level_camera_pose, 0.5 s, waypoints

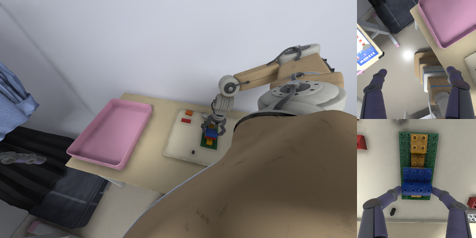R 190 580 365, 0 100 0, 97 0 -25, 61, tips 0 -38 145, 0 40 146. L -408 301 55, 0 100 0, 71 0 71, 126, tips 0 75 146, 0 -74 147. Base. Head -45 51. Camera 1390, 0 78 63, 100 0 0
R547645341500600500597500475061t500500500i500500500 L398575264500600500571500571126t500500500i500500500 B500500500 E500500

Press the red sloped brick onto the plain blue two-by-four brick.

R537638351500600500597500475077t500492501i500507501
